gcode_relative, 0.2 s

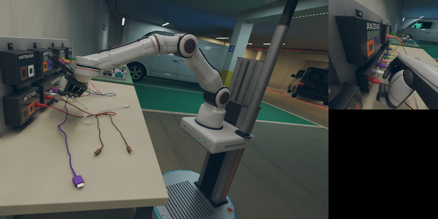R 836 -216 917, 48 -26 -84, -27 -95 14, 7, tips 24 46 155, 25 88 156, 9 62 105, -14 57 94, -30 55 85. Base. Camera 808 677 1210, -50 -81 -31, -86 47 18

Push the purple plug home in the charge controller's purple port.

G91 G1 X-10.1 Y6.7 Z14.5 A0.0 B0.0 C0.0 S6.8
